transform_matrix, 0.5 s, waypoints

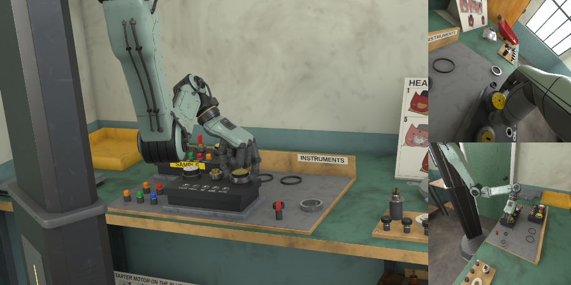R 466 273 104, 0 0 -100, 47 -88 0, 36, tips 18 18 149, 19 93 150, 8 54 76, -13 51 68. Base. Camera -476 -1279 747, 47 83 -29, 85 -51 -9
matrix: 0.882 0.472 -0.001 0.466 0.472 -0.882 -0.003 0.273 -0.003 0.003 -1.000 0.104; gripper: 0.036; thumb: 0.018 0.018 0.149; index: 0.019 0.093 0.150; middle: 0.008 0.054 0.076; ring: -0.013 0.051 0.068
base: 0.000 0.000 0.000

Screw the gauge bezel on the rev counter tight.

matrix: 0.881 0.474 -0.002 0.467 0.474 -0.881 0.000 0.274 -0.002 -0.001 -1.000 0.103; gripper: 0.045; thumb: 0.020 0.012 0.149; index: 0.020 0.100 0.150; middle: 0.008 0.051 0.086; ring: -0.013 0.048 0.077
